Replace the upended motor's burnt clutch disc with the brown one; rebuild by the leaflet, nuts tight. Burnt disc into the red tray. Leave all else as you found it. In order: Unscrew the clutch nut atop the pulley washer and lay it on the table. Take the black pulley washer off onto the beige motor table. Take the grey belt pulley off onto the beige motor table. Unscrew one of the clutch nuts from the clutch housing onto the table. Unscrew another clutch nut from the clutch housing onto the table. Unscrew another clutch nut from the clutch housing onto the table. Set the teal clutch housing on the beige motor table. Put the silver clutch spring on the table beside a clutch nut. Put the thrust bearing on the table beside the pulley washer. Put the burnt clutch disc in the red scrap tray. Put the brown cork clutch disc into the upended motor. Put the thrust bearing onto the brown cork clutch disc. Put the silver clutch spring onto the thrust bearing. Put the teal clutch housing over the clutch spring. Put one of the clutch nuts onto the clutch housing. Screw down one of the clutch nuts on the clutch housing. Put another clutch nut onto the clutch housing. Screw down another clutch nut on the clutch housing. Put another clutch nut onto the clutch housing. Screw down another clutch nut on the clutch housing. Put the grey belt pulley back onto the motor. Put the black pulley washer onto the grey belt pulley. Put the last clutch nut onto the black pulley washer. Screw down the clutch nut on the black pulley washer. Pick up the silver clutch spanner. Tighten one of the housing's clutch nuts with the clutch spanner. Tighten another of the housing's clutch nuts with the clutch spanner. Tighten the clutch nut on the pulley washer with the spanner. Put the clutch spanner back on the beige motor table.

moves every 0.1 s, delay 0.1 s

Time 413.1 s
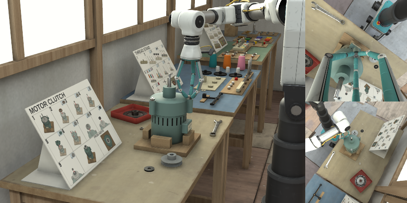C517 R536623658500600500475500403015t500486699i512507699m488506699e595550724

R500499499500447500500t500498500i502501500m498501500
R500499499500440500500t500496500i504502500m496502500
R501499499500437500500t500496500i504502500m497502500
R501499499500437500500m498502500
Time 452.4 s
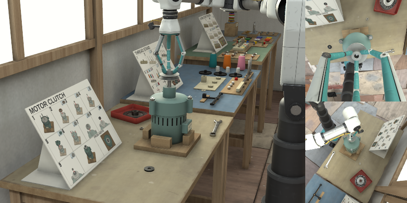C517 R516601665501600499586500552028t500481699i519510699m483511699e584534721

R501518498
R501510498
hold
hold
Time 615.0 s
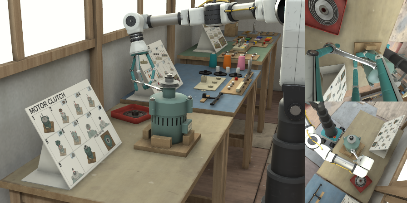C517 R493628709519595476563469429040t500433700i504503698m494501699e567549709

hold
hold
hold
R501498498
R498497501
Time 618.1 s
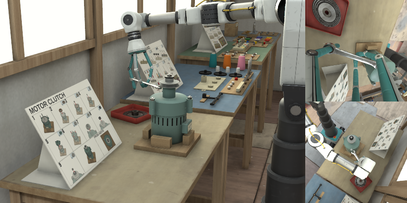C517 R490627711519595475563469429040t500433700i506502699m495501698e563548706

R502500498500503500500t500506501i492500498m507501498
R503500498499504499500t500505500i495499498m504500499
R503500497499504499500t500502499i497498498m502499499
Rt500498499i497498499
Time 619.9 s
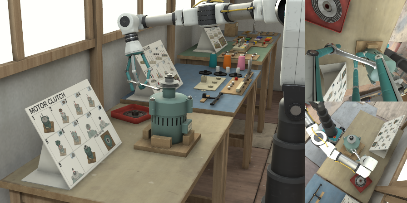C517 R487629708521595475566467432038t500435699i504502698m494502699e559549702

R504498493i498500499
R505498494t500499500
R506498495t500501501
R505498497
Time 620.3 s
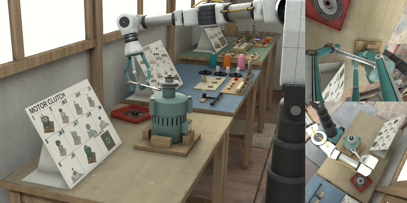C517 R488629706522595476568467435040t500433699i505502698m494502698e559549702

R505498498t500503501m505500499
R506498499t500504501m507501499
R507498501500501500500t500506501
R508499502t500507501m508501498
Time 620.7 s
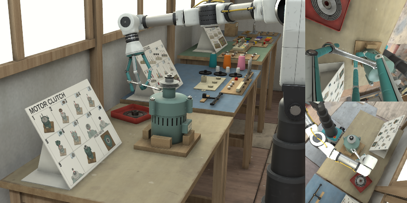C517 R489628706522595476568467435041t500430699i505502698m494501699e561549704

R509499503500503500500
R510499502500504500500m508501498
R511498501500506500500
R512498499500506500500
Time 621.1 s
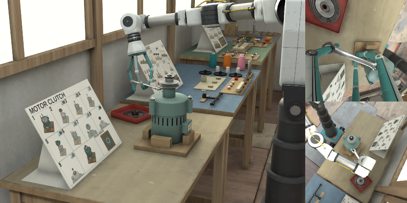C517 R491628708521595475565468432041t500430699i505502698m494501699e563549706

R511499498500505500500
R508499496m503500499
Rm505502498
hold
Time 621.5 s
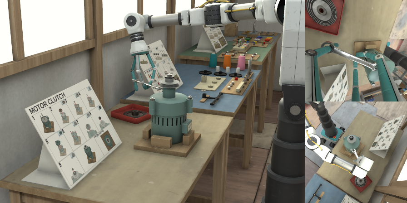C517 R493628709519595474561468428043t500428699i504502698m493501699e567549709

Rt500506501m508501498
Rm508501498
R502498497
R499497499
R495496502
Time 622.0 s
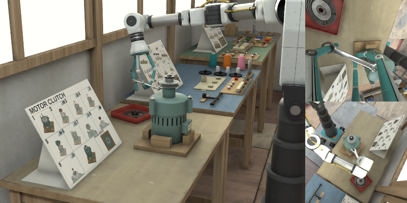C517 R493628709519595474561468428043t500428699i504502698m492501699e567549709

R492495505
R492495506501500500500
Rm502498499
hold
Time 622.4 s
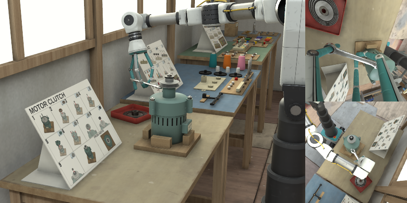C517 R490627710519594473561467428040t500433700i506502698m495503699e563548706

hold
Rt500502500i495499499m505498498
Ri494499499m507498498
Rt500502499i494500498m507499497
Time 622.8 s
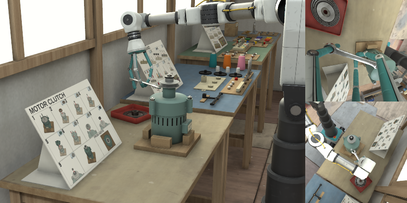C517 R490627711519595474561468428039t500434700i505502698m494502699e562548705

Rt500501499i495500498m504499498
Rt500501499i497500499m503499499
Rt500502500m502499499
Ri498500499
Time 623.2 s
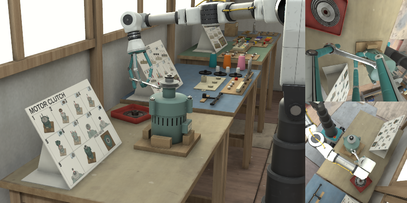C517 R490627711519595474561468428039t500434699i505502698m494502699e562548705

Rt500503501
Rt500502501
Rt500501501
Ri496499499
Ri495499499
Rm506499499
Ri494500499m505499499
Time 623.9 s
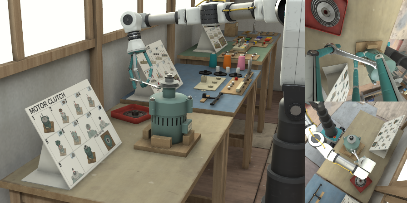C517 R490627711519595474561468428038t500435700i505502698m494502699e562548705

Rt500501499i496500499m504500499
Rt500500499i497500499m503500499
R502499499500501500500t500499499i498499499
R504500500
R504500501500502500500
Rm504500498
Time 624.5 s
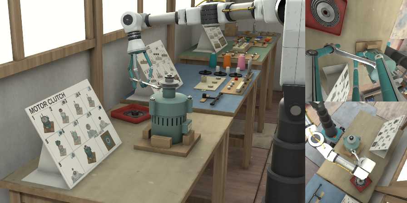C517 R490627711519595474561468427039t500434699i505501699m494502699e562548706

Rt500501501m506500498
Rt500502502m507500498
Rm504500499
Rt500502500m504499498
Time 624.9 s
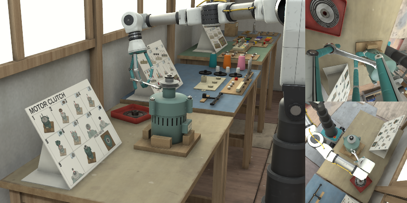C517 R490628711519595474560468427039t500434700i506502699m496502698e563548706

R500499497500498500500t500501499m505498498
R498500494500496500500t500499499
R497500492500495500500t500499499
R496500491500494500500m502499499
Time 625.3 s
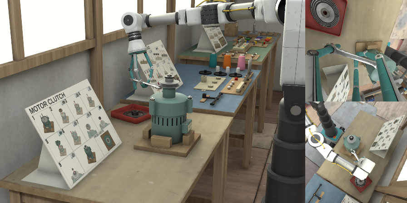C517 R490628711519595474561468427038t500435700i506502699m496502698e562549705

R496500491501494500500
R496500491501494500500t500501500m501500500
R498500491500495500500t500503500
R501499492500496500500t500504501
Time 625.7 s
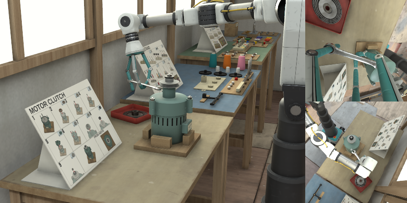C517 R488628709521595476566468432039t500434699i506501699m495501698e559549702

R505499493t500504501m503500499
R506498494i497500499
R506498495t500503501
R506498496t500505500m504500498
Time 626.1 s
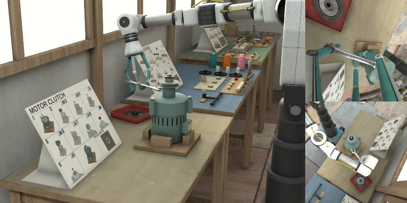C517 R488629707522595477569468435039t500434700i506501699m495502699e560549703

R507499497m506501498
R507499498m508501498
R508499499t500506501
R509499501500501499500
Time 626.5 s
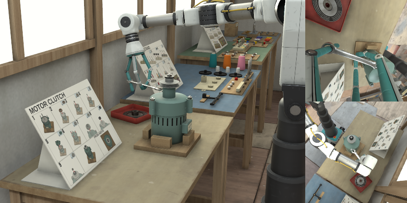C517 R489629707522595477569468435041t500431699i505502699m495502698e561549704

R509498503500503500500m505500498
R508498504500504500500m505498498
R509498502500506500500m506498498
R510498501500507500500
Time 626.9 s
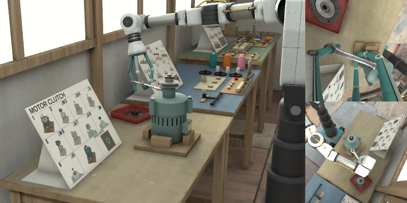C517 R491629708522595476566468433039t500435700i505502699m494503699e564549706

R509498499500506500500
Rm507500497
hold
hold
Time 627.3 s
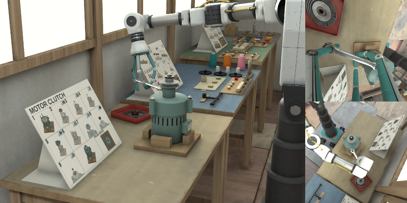C517 R493629709520595475562468428040t500432699i505502699m495502699e567549709

R500498498
R497497501
R493495504
R490494506
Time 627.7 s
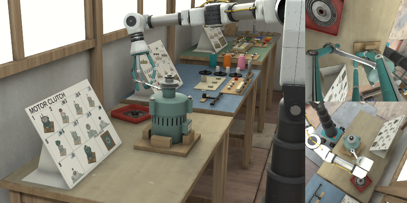C517 R493628709520595474561468428039t500434700i505502699m495502698e566549709

hold
R497497501m501499500
Rm501499500
hold
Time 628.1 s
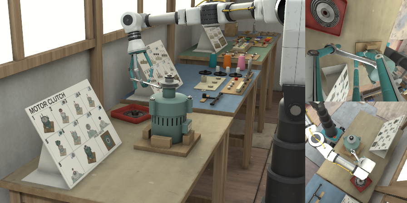C517 R490627711520595474561468428037t500436700i506502699m496503698e562548705

hold
Rt500499499
Rt500498499
Rt500498499
hold
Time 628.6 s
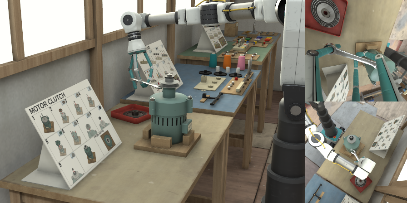C517 R490627711520595475561468428038t500435699i506502699m495502699e562548705

hold
Rt500501501
Rt500502501
Rt500502501
Rt500503501
hold
Rt500503500i496500498
Rt500501499i494500498m504499499
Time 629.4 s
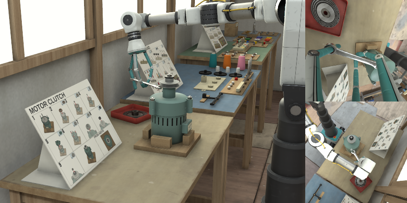C517 R490627712520595475561468428038t500435700i505502699m495502699e562548705

Rt500498498i492500497m506499498
Rt500498499i495500499m504499499
Rt500499500i497500499m503499499
Ri498500499
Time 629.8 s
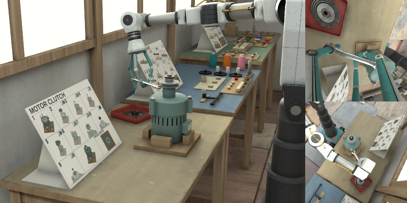C517 R490627712520595475561468428038t500434699i505502698m494502699e562548705

R503498503i498500499m503500499
R506497509
R512497516
R519497520
R521498519
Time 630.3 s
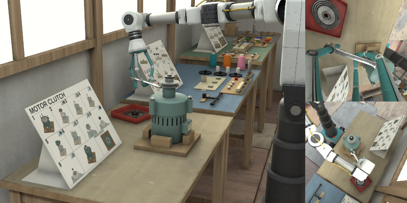C517 R492627715520595475561468428039t500434699i505502698m494502699e563548706

R520499516
R514499510
hold
hold
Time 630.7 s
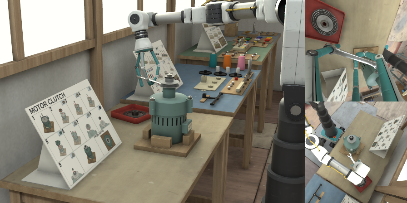C517 R498627721520595475561468428039t500434699i505502698m495502699e569548711

hold
R498497494500497500500
R494495488500493500500
R487493480500488500500
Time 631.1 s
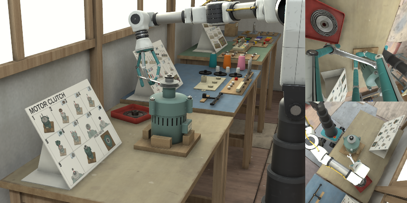C517 R498627721520595475563468429039t500434699i505502698m495502699e569548711

R483492474500484500500
R480491468500481500500
R480491466500480500500
R480491464500479500500
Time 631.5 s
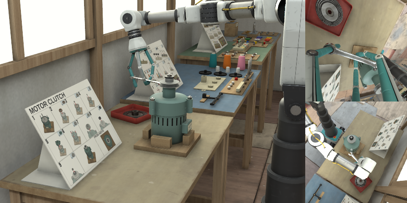C517 R492625712525595479575467443039t500434699i505502698m495502699e562546705

R481492463500479500500
R482495463500479500500
R484497463500479500500
R486500466500481500500
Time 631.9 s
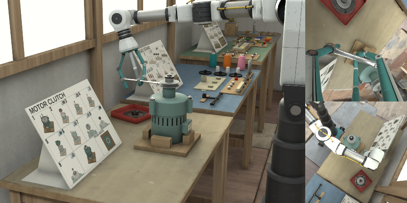C517 R485623700530594486588467464039t500434699i505502698m495502699e553545696

R489503471500484500500
R493509479500489500500
R497513486499493500500
R500511492
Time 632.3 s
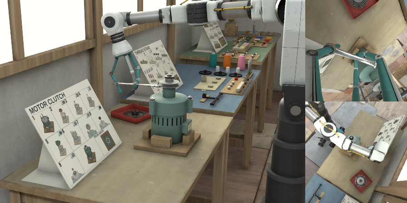C517 R480625692532594491593467481039t500434699i505502698m495502699e547545688

hold
hold
hold
hold
R501499496501498500500
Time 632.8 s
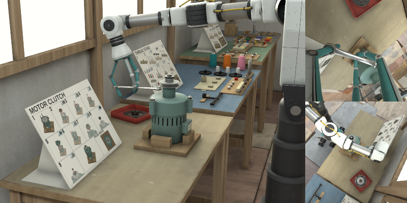C517 R480628691532594491593467483039t500434699i505502698m495502699e546547687

R501500493501496500500
R501501490501494500500
R502501490500493500500
R502502490500493500500
